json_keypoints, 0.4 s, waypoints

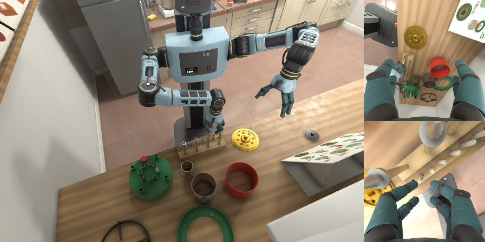R 379 37 820, 4 -3 -100, -43 -90 1, 22, tips 18 -19 131, 19 19 131, -19 19 131, -19 -19 131. L 453 261 1050, 9 -18 -98, 89 45 0, 112, tips 19 66 131, 19 -66 131, -19 -66 131, -19 66 131. Base. Camera 967 -118 1650, -63 -1 -78, 10 99 -9
{"right": {"points": [373.8, 41.4, 939.5, 387.8, 56.6, 819.4, 369.7, 18.3, 819.9], "thumb": [18.1, -19.3, 130.5], "index": [18.6, 19.3, 130.8], "middle": [-18.6, 18.9, 131.1], "ring": [-18.6, -18.8, 131.1]}, "left": {"points": [442.0, 282.7, 1167.8, 511.7, 290.9, 1050.3, 393.9, 232.0, 1050.1], "thumb": [18.6, 66.1, 131.0], "index": [18.6, -66.1, 131.1], "middle": [-18.6, -66.1, 131.1], "ring": [-18.6, 66.1, 131.0]}, "base": [0.0, 0.0, 0.000]}

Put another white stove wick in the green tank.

{"right": {"points": [376.3, 45.9, 909.0, 390.0, 62.7, 789.1, 373.4, 23.9, 789.2], "index": [18.6, 19.4, 130.8], "middle": [-18.6, 18.3, 131.0], "ring": [-18.6, -18.9, 131.1]}, "left": {"points": [441.9, 282.7, 1167.8, 511.7, 290.8, 1050.3, 393.8, 232.0, 1050.1]}, "base": [0.0, -0.1, 0.000]}
